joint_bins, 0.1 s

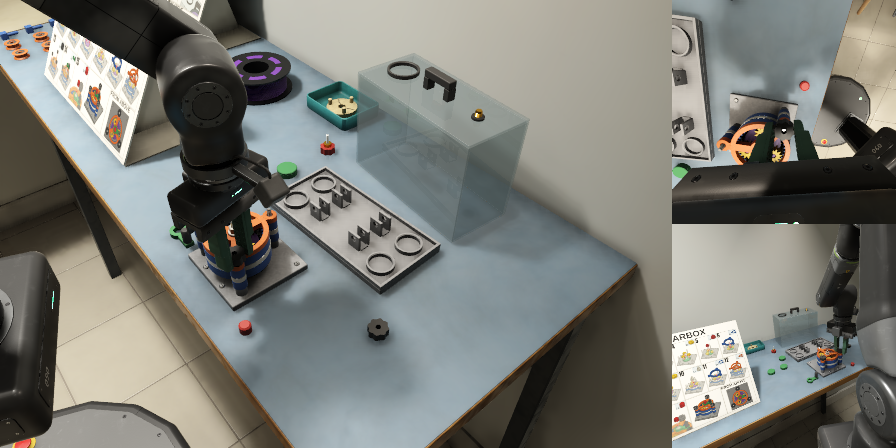R joints -2 26 109 0 45 56, 427 -53 84, 0 0 -100, -81 -59 0, 25. Torso joints 458. Base. Camera 407 -542 567, 22 70 -68, 95 -31 -1

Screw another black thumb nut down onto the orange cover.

128 128 127 128 129 172 0 128 128 128 128
